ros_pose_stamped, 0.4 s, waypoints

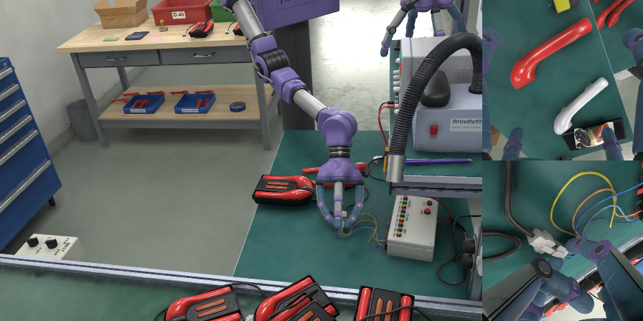R 837 -345 23, 50 -36 -79, 64 -47 61, 56, tips 0 34 124, 20 0 183, 0 110 179, -13 1 179. L 738 14 423, 0 0 -100, -36 -93 0, 195, tips 0 110 179, 110 0 179, 0 -110 179, -110 0 179. Camera 1725 -931 926, -80 29 -53, 41 90 -13
right_pose: {position: {x: 0.8374, y: -0.3451, z: 0.0235}, orientation: {x: 0.844, y: 0.427, z: 0.147, w: 0.289}}
right_gripper: {position: 0.0557}
right_thumb: {thumb_x: 0.0000, thumb_y: 0.0345, thumb_z: 0.1237}
right_index: {index_x: 0.0198, index_y: 0.0000, index_z: 0.1827}
right_middle: {middle_x: 0.0001, middle_y: 0.1098, middle_z: 0.1786}
right_ring: {ring_x: -0.0131, ring_y: 0.0005, ring_z: 0.1793}
left_pose: {position: {x: 0.7379, y: 0.0142, z: 0.4233}, orientation: {x: -0.983, y: 0.183, z: 0.000, w: 0.000}}
left_gripper: {position: 0.1954}
left_thumb: {thumb_x: 0.0000, thumb_y: 0.1098, thumb_z: 0.1788}
left_index: {index_x: 0.1099, index_y: 0.0000, index_z: 0.1788}
left_middle: {middle_x: 0.0000, middle_y: -0.1099, middle_z: 0.1788}
left_ring: {ring_x: -0.1099, ring_y: 0.0000, ring_z: 0.1788}

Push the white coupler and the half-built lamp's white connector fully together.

right_pose: {position: {x: 0.8320, y: -0.3426, z: 0.0215}, orientation: {x: 0.822, y: 0.431, z: 0.225, w: 0.297}}
right_gripper: {position: 0.0554}
right_thumb: {thumb_x: 0.0000, thumb_y: 0.0344, thumb_z: 0.1238}
right_index: {index_x: 0.0149, index_y: 0.0000, index_z: 0.1807}
right_middle: {middle_x: 0.0001, middle_y: 0.1095, middle_z: 0.1793}
right_ring: {ring_x: -0.0085, ring_y: 0.0001, ring_z: 0.1770}
